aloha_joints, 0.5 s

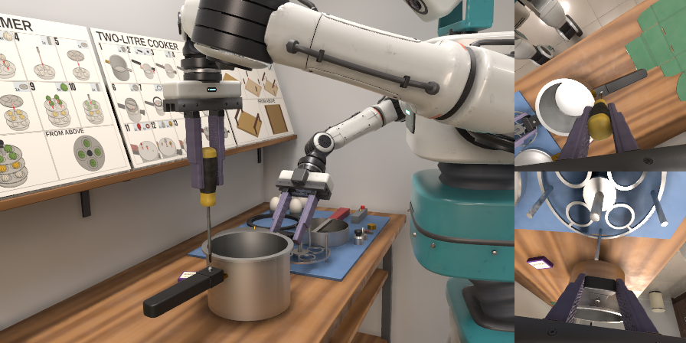R joints 84 78 -107 122 109 -34 -46, 396 -175 100, 22 67 -71, -95 31 0, 53. L joints 108 21 -90 85 -74 97 -150, 478 77 274, 0 0 -100, 56 83 0, 29. Torso joints 373. Base. Camera 194 789 412, 26 -95 -16, -97 -26 -3
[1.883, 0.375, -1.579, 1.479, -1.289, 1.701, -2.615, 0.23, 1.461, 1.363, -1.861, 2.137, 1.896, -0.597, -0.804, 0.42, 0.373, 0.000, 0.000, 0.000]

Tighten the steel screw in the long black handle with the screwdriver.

[1.949, 0.364, -1.665, 1.458, -1.223, 1.656, -1.548, 0.00, 1.460, 1.361, -1.862, 2.134, 1.897, -0.596, -0.806, 0.34, 0.374, 0.000, 0.000, 0.000]
